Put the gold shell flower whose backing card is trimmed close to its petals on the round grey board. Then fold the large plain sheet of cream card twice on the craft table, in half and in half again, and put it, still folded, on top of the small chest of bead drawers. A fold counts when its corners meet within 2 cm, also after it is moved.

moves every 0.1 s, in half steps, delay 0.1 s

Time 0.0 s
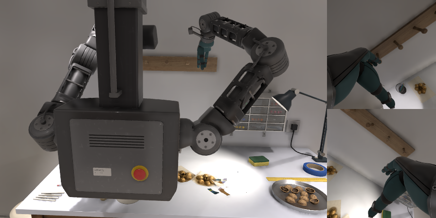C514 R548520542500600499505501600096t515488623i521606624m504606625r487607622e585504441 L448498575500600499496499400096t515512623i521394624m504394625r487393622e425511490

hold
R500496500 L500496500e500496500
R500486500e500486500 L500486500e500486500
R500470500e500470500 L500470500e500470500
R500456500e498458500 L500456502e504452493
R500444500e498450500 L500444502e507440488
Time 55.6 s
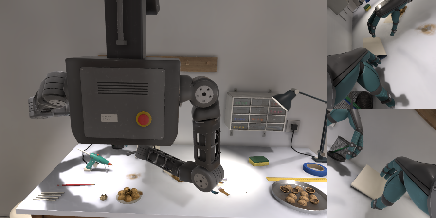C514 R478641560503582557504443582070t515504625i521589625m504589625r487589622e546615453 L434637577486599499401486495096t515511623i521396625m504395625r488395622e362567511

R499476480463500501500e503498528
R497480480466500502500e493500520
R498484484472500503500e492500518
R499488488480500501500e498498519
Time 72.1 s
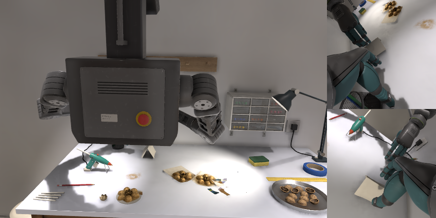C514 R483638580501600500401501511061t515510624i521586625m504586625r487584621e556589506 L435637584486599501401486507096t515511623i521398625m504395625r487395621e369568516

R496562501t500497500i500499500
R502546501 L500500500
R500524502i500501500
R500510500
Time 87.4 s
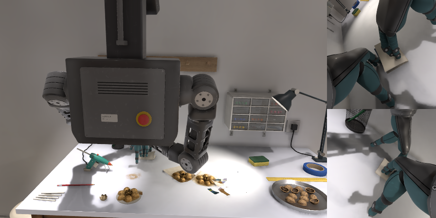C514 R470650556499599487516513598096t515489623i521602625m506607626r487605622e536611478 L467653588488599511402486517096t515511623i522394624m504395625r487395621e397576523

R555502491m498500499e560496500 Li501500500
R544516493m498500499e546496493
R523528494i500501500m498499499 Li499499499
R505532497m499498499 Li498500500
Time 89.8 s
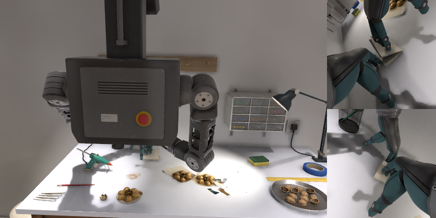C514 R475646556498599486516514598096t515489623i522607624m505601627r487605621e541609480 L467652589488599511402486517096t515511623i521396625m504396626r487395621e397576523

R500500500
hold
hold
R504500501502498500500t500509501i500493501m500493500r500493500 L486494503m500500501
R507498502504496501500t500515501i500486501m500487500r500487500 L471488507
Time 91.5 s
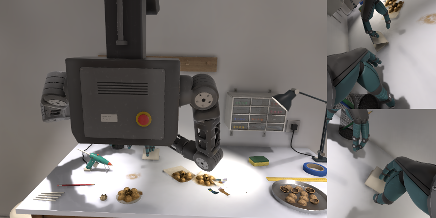C514 R481645563500600502503498600044t515519624i521577625m504579625r487580621e551608480 L437643585486599501401486505096t515511623i521396625m504396626r487395621e372571516

hold
hold
R500500500
R499504502
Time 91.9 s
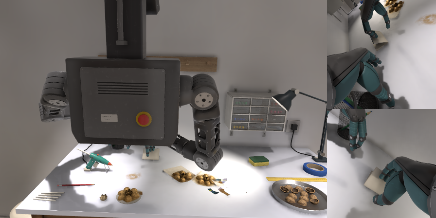C514 R481645564500600503503497600050t515515624i521579625m504579625r487580621e550608480 L436643584486599501401486504096t515511623i521396625m504396626r487395621e371571516

R500510508
R501514512
R501516512
R501518512
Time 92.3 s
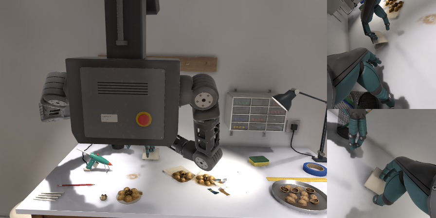C514 R481647565500600503503497600050t515515624i521579625m504579625r487580621e550608480 L436643584486599501401486504096t515511623i521396625m504396626r487395621e371571516

R501518512
R501518512
R500518510
R500520508
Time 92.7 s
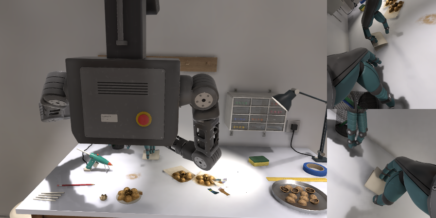C514 R481651568500600503503497600050t515515624i521579625m504579625r487580621e549608481 L436643584486599501401486504096t515511623i521396625m504396626r487395621e371571516

R499520506
R501518504
R500512502
R500508500
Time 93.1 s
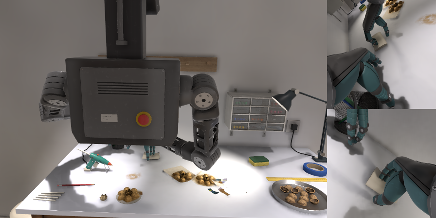C514 R481654569500600503503497600049t515515624i521579625m504579625r487580621e548608481 L436643584486599501401486504096t515511623i521396625m504396626r487395621e371571516

R500508500
Rm500501501
hold
Ri500501500
R500504498
hold
Rt500505500i500495500m500495500r500494500
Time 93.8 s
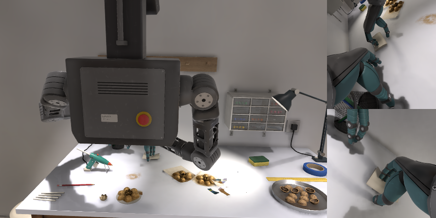C514 R481655569500600503503497600050t515515624i521579625m504579625r487580621e548608481 L436643584486599501401486504096t515511623i521396625m504396626r487395621e371571516

R500506498i500490500r500490500
R500508498t500505500i500493500m500495500r500495500
R501508494t500504500i500495500m500495500r500495500
R502508491t500504500i500496500m500496500
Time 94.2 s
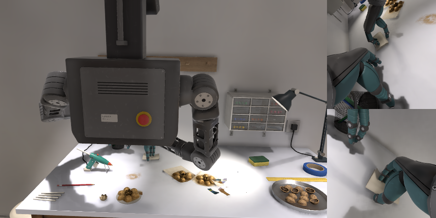C514 R481655569500600503503497600039t515519625i521572625m504573625r487572621e548608481 L436643585486599501401486504096t515511623i521396625m504396626r487395621e371571516

R501508489t500504500m500496500
R501508489t500501500i500499500m500500501r500496500
R501508489t501514497i499492498m500496499r500495500
R501508487t502526492i499485496m500492498
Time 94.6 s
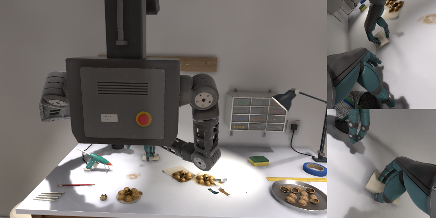C514 R481655568500600503503497600034t515522625i521571625m504571625r487569621e548609480 L436643585486599501401486504096t515511623i521396625m504396626r487395621e371571516

R501508487t503530490i499483495m500491497
Rt502522493i500485496m500493498r500497500
R501508494t502516496i500486497m500497500
Rt501510498i500488498m500500501r500496500
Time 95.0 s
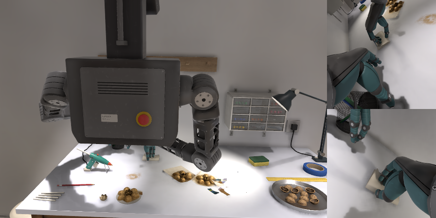C514 R481655567500600503503497600021t515531623i521571625m504563623r487566622e549609479 L436643585486599501401486504096t515511623i521396625m504396626r487395621e371571516

R501508494t501507499i500489498r500496500
Rt501505499i500490498m500501501r500496500
Rt500503500i500491499
Rt500502500i500492499m500501501r500497499
R501506496t500501500i500494499m500502501r500499500
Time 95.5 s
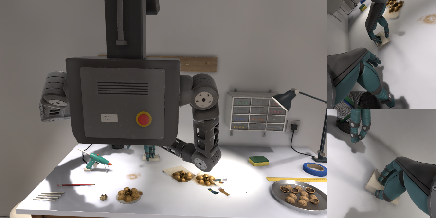C514 R481655567500600504503496600023t515529624i521569626m504564624r487562622e549609479 L436643585486599501401486504096t515511623i521396625m504396626r487395621e371571516

R501502496500500500500t500496500i500500499m500506501r500505500
R501500496502500500500t500491500i500506499m500511500r501511500
R501502496504500499500t501490500i500507499m500511500r501514500
R501504498506500499500t501490500i500507499m500510500r500513500
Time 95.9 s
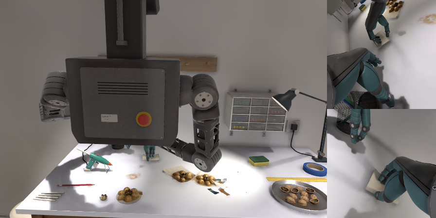C514 R480655566500600505503495600033t514523624i521572625m504570625r487568622e549609479 L436643584486599501401486504096t515511623i521396625m504396626r487395621e371571516

R502506500510500500500t500495500i499505500m500507501r500510499
R500508500510500500500t500498500
R501510498510500500500r500502500
R501514496t500501500r500498500
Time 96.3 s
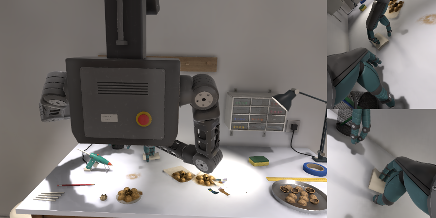C514 R480655567500599511503489599047t515516624i521578625m504578625r488580621e549609477 L436643584486599501401486504096t515511623i521396625m504396626r487395621e371571516

R501518496504500499500t501502500r500497501e506500499
R501518498t501502501i500498500r500497500
Rt502503501m501499500
hold
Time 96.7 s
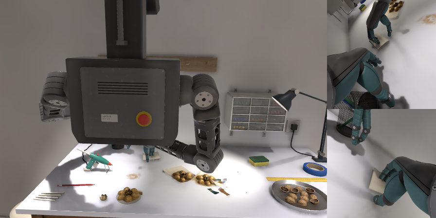C514 R480654567500599513503487599048t514515624i521578625m504579625r488577622e550609477 L436643585486599501401486504096t515511623i521396625m504396626r487395621e371571516

R503520497
Ri501498500m500499500
Rt503504500
R504520499498500499500m500498500
R504520499492500500500
R502520500490502500500t503504501m499498501
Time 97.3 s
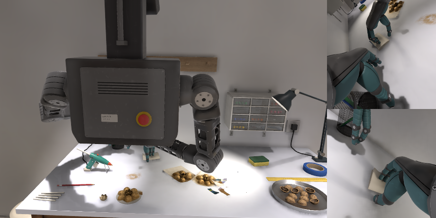C514 R480655566500599510503490599045t514516624i521575625m505577625r488577621e550609478 L436643584486599501401486504096t515511623i521396625m504396626r487395621e371571516

R502518500492502500500
R501518498496500499500t503505501
Ri500501500
Rt504505500
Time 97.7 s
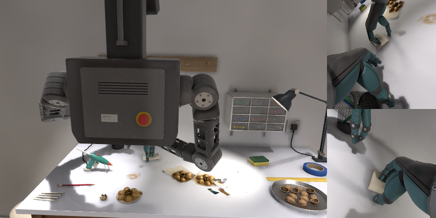C514 R480655567499600505503495600044t514516625i521575625m504576626r488577621e549609479 L436643585486599501401486504096t515511623i521396625m504396626r487395621e371571516

Ri500502501
Rm500500499
Ri500492501m500489500r499490501
Ri501492501m499492502r498492502
R501518498500502498500i501492501m500492502r499492502
Ri500492500m500490500r500490500
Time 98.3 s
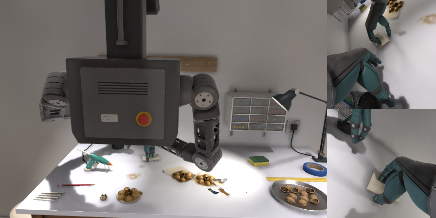C514 R480655567499600505503495600038t515517625i521569626m504570626r487570622e549609479 L436643585486599501401486504096t515511623i521396625m504396626r487395621e371571516

Ri500490499m500489499r501489499
R502518491i499490499m500489499r501490498
hold
hold
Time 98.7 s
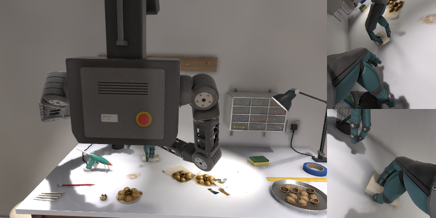C514 R480655568500600505503495600028t517518625i521561627m504561626r487559622e549609480 L436643585486599501401486504096t515511623i521396625m504396626r487395621e371571516

hold
hold
Ri500491496m501486492r502488493
Rm501485492
Ri500491496m501487492r501490494
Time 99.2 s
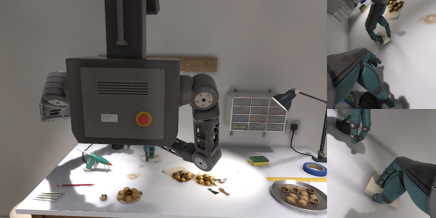C514 R480655567500600505503495600021t517518625i521556625m504552623r488551618e549609480 L436643585486599501401486504096t515511623i521396625m504396626r487395621e371571516

Ri499490495m501493493r500494495
Rr500496496
Ri499490495m501497495
Ri500489495m500497495
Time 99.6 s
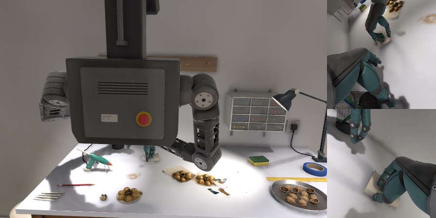C514 R480655567499600505503495600015t517518625i521554624m505542614r489542611e549609480 L436643585486599501401486504096t515511623i521396625m504396626r487395621e371571516

Ri500490495m500498495
Ri499491495m500498496
Rm500499497
Ri499492495
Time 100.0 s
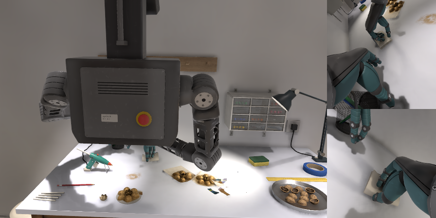C514 R480655567499600505503495600009t517518625i521546620m505539609r489542611e549609480 L436643585486599501401486504096t515511623i521396625m504396626r487395621e371571516

R502516493i500495495
hold
Ri500497496
Ri500497496
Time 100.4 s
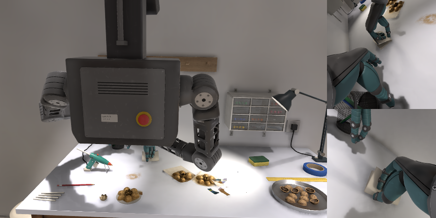C514 R480655567499600504503496600004t517520625i520540614m505538607r489542611e549609480 L436643585486599501401486504096t515511623i521396625m504396626r487395621e371571516

R501514496504500499500t498501500i501529512m499530517r498533511
R501510494508500498500i500530513r499537511
R500508492512500499500t497501499i501530510m499528513r501538509
R502506493512500499500i502520503m500515504r504529501
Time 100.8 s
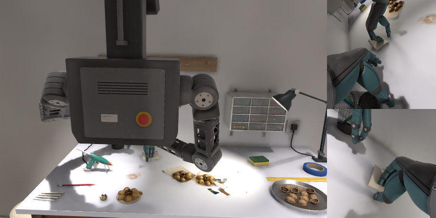C514 R480655567500600507503493600027t516521625i520561623m504564623r488570621e549609479 L436643585486599501401486504096t515511623i521396625m504396626r487395621e371571516

R503506495508500498500t498500499i502516502m500508502r503520499
R501508498504500499500i502513501m500504501r502512499
Rt499498500i501507501m500501500r501503499
Ri501503501m500499500r498491500
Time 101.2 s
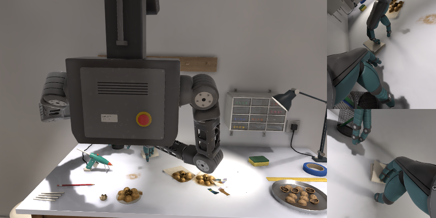C514 R480655566500599513503487599041t513521623i522580625m504575626r491593621e550609477 L436643585486599501401486504096t515511623i521396625m504396626r487395621e371571516

Rt501498501i500499501r498487501
Ri500497500r498487501
R502510500496500499500i500495500m500499500r498488500
R502512500489500499500i499494500
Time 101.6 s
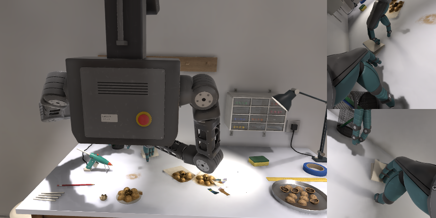C514 R480655566500599513503487599042t514520624i522580626m504574625r489580622e550609477 L436643585486599501401486504096t515511623i521396625m504396626r487395621e371571516

R502514500485502499500t502499501i499493500
R502516500484502500500i499493499
R503518497484500500500i499493499
R503518495485500499500i499493499
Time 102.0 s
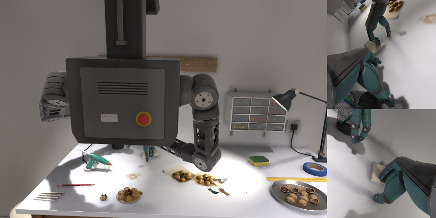C514 R480655567499600505504495600041t515519625i521577626m504573625r487574621e549609479 L436643585486599501401486504096t515511623i521396625m504396626r487395621e371571516

R502518493489500499500t500501500i500493499
L499502496
R503518489i500493499
Rm500502501
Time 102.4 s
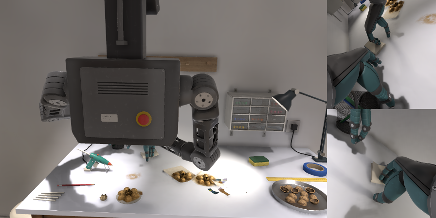C514 R480655568499600502503498600038t515520625i521574625m504572625r487574621e548608481 L436643585486599501401486504096t515511623i521396625m504396626r487395621e371571516

Ri499494500m499503501
hold
R501514489i499494500
R503500489m500504501
R503482487i500494500
R503460487m500504500
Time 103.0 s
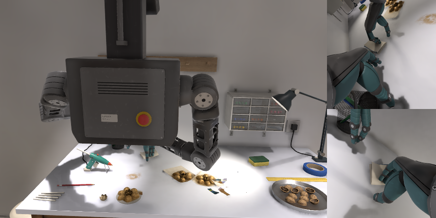C514 R480654567499600501503499600037t515520625i520571625m504573625r487574621e548609480 L436643585486599501401486504096t515511623i521396625m504396626r487395621e371571516

R500444490i500498500m500501500
R500440490i500502500m500499499e508494508
R499452486i500505500e508494506
R501474487m500498500
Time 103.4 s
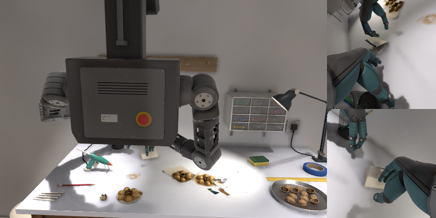C514 R480644564500600500503500600037t515520625i521569625m504575625r487574621e549608481 L436643585486599501401486504096t515511623i521396625m504396626r487395621e371571516

R501492494
hold
hold
hold
hold
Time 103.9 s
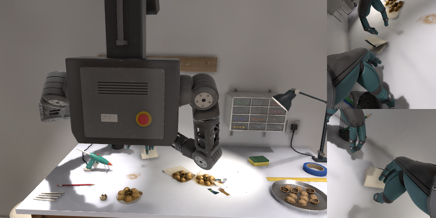C514 R480642563500600499503501600038t515520625i521573625m504573625r487574621e550608481 L436643584486599501401486504096t515511623i521396625m504396626r487395621e371571516

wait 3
R505500503498494500500
R509500504498490500500
R514502507498486499500
R514502507496484499500
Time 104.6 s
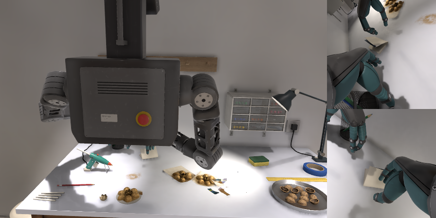C514 R481642564500600498500502600038t515520625i521573625m504573625r487574621e551607482 L436643584486599501401486504096t515511623i521396625m504396626r487395621e371571516

R516502506496482499500
R516500508496482499500
R516502506496482499500
R514504507496482499500
